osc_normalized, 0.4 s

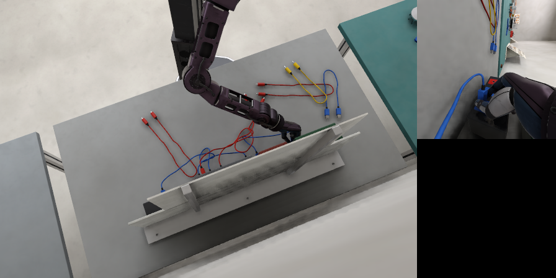R 381 -490 898, 40 -61 -68, 82 57 -2, 0, tips 22 32 102, 13 51 105, 6 38 53, -8 36 47, -18 35 42. Base. Camera 137 -883 2058, -6 29 -95, 99 16 -2

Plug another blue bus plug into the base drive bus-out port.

[-0.002, 0.001, 0.002, -0.002, -0.003, -0.007, 1.00, -0.018, -0.048, 0.031, -0.018, 0.057, 0.053, 0.000, 0.000, -0.007, 0.000, 0.000, 0.000, 0.000, 0.000, 0.000, 0.000, 0.000, 0.000]
